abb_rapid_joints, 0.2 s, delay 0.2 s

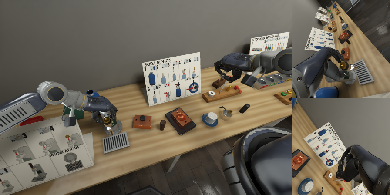R joints 107 85 -71 109 89 -58 -18, 421 -457 377, 27 -20 -94, 94 27 21, 9, tips 17 29 106, 18 62 108, 6 45 64, -10 42 58, -22 41 52. L joints 42 85 -95 96 105 -54 -35, 450 55 235, 0 0 -100, -13 99 0, 34, tips 15 -22 124, 24 -71 125, 6 -71 125, -10 -40 66, -21 -39 60. Torso joints 667. Base. Head -17 49. Camera 108 -24 726, 63 -20 -75, -30 -95 0
T_ROB_R: MoveAbsJ [106.6,84.8,-71.5,109.4,89.3,-57.8,-17.5], vmax, fine, tool0;
T_ROB_R: g_MoveTo 8.8;
T_ROB_R: Set_thumb [16.6,29.4,106.5];
T_ROB_R: Set_index [17.9,61.6,107.6];
T_ROB_R: Set_middle [6.4,44.7,64.1];
T_ROB_R: Set_ring [-9.9,42.4,57.6];
T_ROB_R: Set_little [-21.6,41.5,51.7];
T_ROB_L: MoveAbsJ [41.8,85.2,-95.0,95.7,105.3,-53.6,-35.5], vmax, fine, tool0;
T_ROB_L: g_MoveTo 33.6;
T_ROB_L: Set_thumb [14.8,-22.2,124.3];
T_ROB_L: Set_index [24.1,-70.8,124.9];
T_ROB_L: Set_middle [6.3,-70.9,125.0];
T_ROB_L: Set_ring [-9.7,-40.4,66.2];
T_ROB_L: Set_little [-21.0,-38.7,59.8];
Set_torso [667.3];
Set_base [0.0,0.0,0.0];
Set_head [-17.3,48.7];

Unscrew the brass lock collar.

T_ROB_R: MoveAbsJ [106.6,84.8,-71.5,109.4,89.3,-57.8,-17.6], vmax, fine, tool0;
T_ROB_R: g_MoveTo 5.4;
T_ROB_R: Set_thumb [16.9,30.9,105.5];
T_ROB_R: Set_index [18.5,57.0,105.7];
T_ROB_R: Set_ring [-10.0,42.1,57.5];
T_ROB_R: Set_little [-21.0,40.6,52.3];
T_ROB_L: MoveAbsJ [26.4,80.9,-87.2,72.3,117.2,-86.6,-85.7], vmax, fine, tool0;
T_ROB_L: g_MoveTo 29.1;
T_ROB_L: Set_thumb [14.8,-27.2,124.3];
T_ROB_L: Set_index [24.1,-66.8,124.9];
T_ROB_L: Set_middle [6.3,-66.4,124.9];
T_ROB_L: Set_ring [-9.7,-40.4,65.9];
T_ROB_L: Set_little [-20.7,-38.7,59.8];
Set_head [-17.2,48.6];
